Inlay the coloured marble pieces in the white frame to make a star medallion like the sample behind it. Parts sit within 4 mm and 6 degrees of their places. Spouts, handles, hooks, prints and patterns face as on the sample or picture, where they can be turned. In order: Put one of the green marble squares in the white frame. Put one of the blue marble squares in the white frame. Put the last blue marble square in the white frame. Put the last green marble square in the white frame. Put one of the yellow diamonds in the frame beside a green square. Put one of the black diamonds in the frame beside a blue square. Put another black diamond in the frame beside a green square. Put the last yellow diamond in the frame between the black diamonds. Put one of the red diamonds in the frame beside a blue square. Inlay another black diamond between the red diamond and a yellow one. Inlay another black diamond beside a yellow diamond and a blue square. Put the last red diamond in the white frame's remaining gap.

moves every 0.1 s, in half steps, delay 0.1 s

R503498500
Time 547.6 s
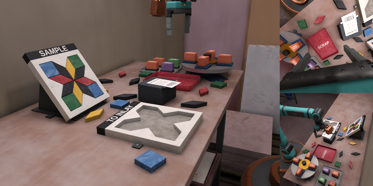C520 R542530524500600500430500429110

R507500500
R514506500501500502460
R527518500503500505500
R544532503506500505500
R562548505509498509500
R581562507510498510500
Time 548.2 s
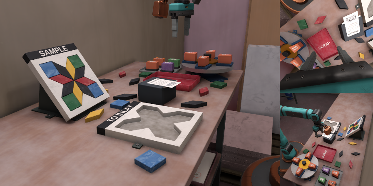C520 R545533524498600502430500429070

R592574506511498512500
R599580506511498512500
R599586506512498511500
R598588507514498512500
R596590508514500512500
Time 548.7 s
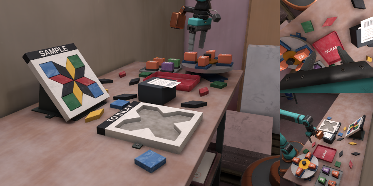C520 R564549526490599509431500428070

R595590507511500512500
R589590506511498512500
R582590506510498510500
R568584503510498508500
R554574504506500505500
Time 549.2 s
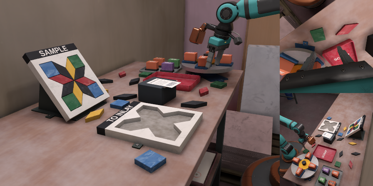C520 R583568528481597516432499427070

R534558500505500504500
R520542501
R509524499
R504510499
hold
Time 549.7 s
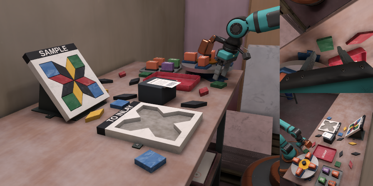C520 R590581528479596520432500427070

hold
hold
hold
hold
R502496499
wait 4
R499506498
R497514500
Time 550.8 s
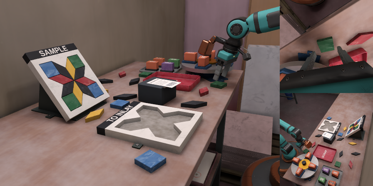C520 R590581528479596520432500427070

R494524502
R492526503500500500493
R494524502
R497520500
R500514500
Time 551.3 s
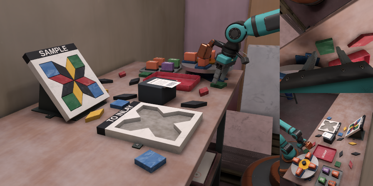C520 R589586529479596520432500427063

hold
R502502499
hold
R500498497501500502481
hold
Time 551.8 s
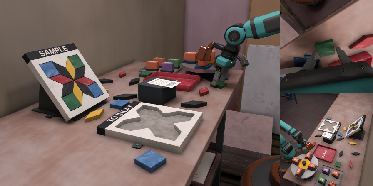C520 R589588529479596520432500427063

R502498499
hold
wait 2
R501490492500496500500
R500482483500492500500
R501472460500484500500
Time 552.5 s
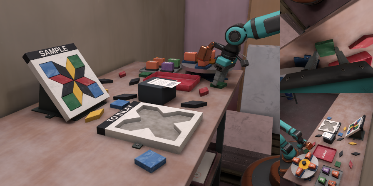C520 R589587529478596520432500427054

R502468437500478500500
R502466406500470500500
R499466384500462500500
R493470368498456501500
R490472363498454501500
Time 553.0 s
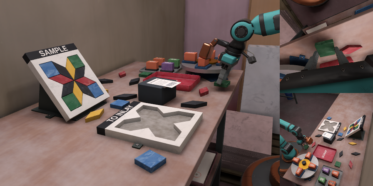C520 R589582515476596517445501416054

R484476362498452501500
R478480364497452500500
R470482367497452500500
R465484370497452500500
R460486374497452500500
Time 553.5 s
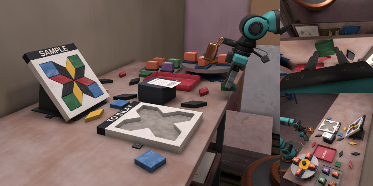C520 R586577487472596508476501403054

R454488376498450501500
R448488380498452501500
R445490383498452501500
R438492387497452500500
R432492389497452500500
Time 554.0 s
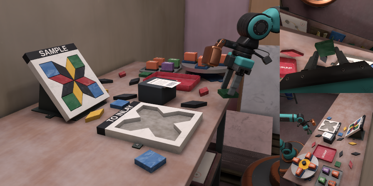C520 R576575461471596498511501401054

R427494392497452500500
R421494394497452500500
R416496398498452501500
R409498402498452501500
R405498406498452501500
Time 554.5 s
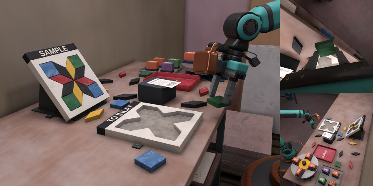C520 R560574437474596487548500412054

R400500409498452501500
R394502411498452501500
R390506416498452501500
R390510423500456500500
R396514431500458500500
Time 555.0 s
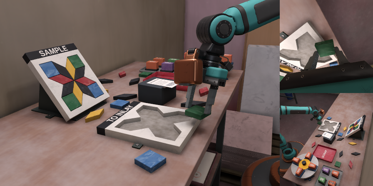C520 R540574420480596479573500431054

R410516446498466501500
R427518458498472501500
R452518473498480501500
R471516483500486500500
R490512492
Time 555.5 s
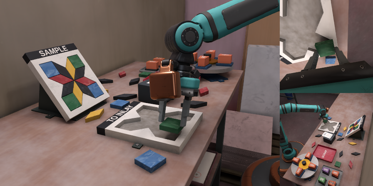C520 R522578408486596474587500451054

hold
hold
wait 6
R504494502
hold
hold
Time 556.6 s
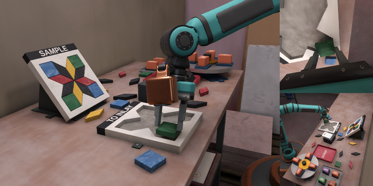C520 R520580407487596474589500454054

hold
hold
R502500499
R500502497
R499506496
R499506496
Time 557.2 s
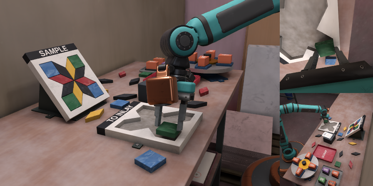C520 R520581407487596474589500454054

R502506499
R502506499
R503506500
R502506499
R503506498
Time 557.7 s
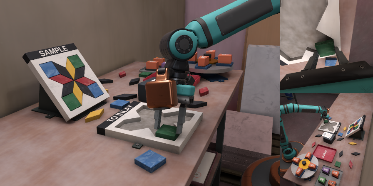C520 R520583407487596474589500454054

R503504498
R504504499
hold
hold
hold
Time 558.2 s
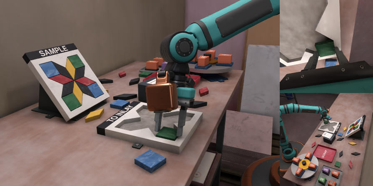C520 R520584407487596474589500454054

R502496499500500500510
R502496499500500500507
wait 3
R503498500
hold
hold
R502488499
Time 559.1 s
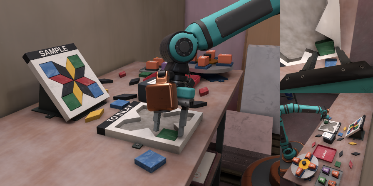C520 R520584407487596474589500454061

R499476496498502501509
R493460483498506501500
R484450467498512501500
R470448440497522502500
R459456417495530503500
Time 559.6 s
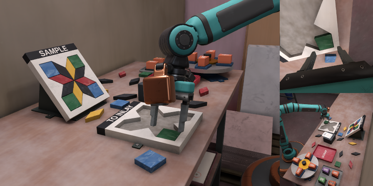C520 R518578403485595474587500450070

R452478404495534503500
R452502404496534505500
R460524423498528504500
R473536444498522504500
R485536469497512502500
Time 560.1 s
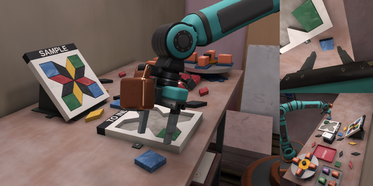C520 R509577385478594476573500432070

R495528486
R499516496498502501500
hold
hold
R503498500
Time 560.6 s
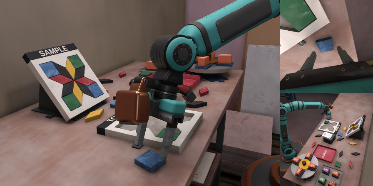C520 R507582382476594476570500429070

hold
R503498500
R502504499
R500510497500498500500
R499518496500496500500
R498520494500496500494
R499518496
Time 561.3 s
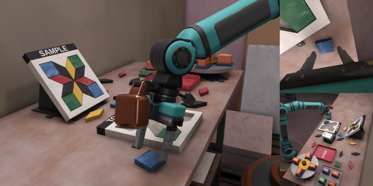C520 R507584382476594476571500430070

R500514497
R502508499
R503504500
hold
R503498500500500500481
